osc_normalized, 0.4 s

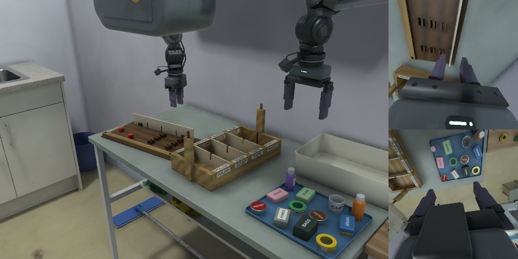R 260 -294 337, 0 0 -100, 0 -100 0, 94. L 363 385 167, 0 0 -100, 98 20 0, 36. Base. Camera -539 -743 666, 61 69 -40, 74 -67 -3

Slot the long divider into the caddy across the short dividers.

[0.000, 0.000, 0.000, 0.000, 0.000, 0.000, -1.00, -0.037, 0.158, -0.190, 0.000, 0.000, 0.014, 0.67, 0.000, 0.000, 0.000]
